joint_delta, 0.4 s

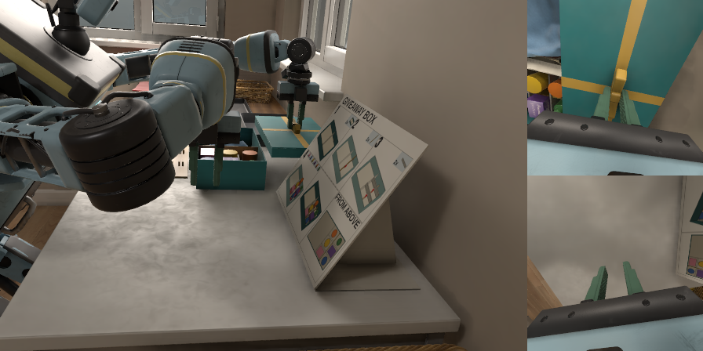R joints 135 49 -79 123 106 -101 -14, 419 -200 150, -1 1 -100, 100 0 -1, 29. L joints 136 27 -91 51 94 -98 115, 684 277 134, 1 0 -100, 100 1 1, 17. Torso joints 266. Base. Camera 400 -952 444, 15 92 -35, 99 -14 7

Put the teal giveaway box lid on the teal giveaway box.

R502500501500501499500500 L520590508688525484597492 T499 B500500500
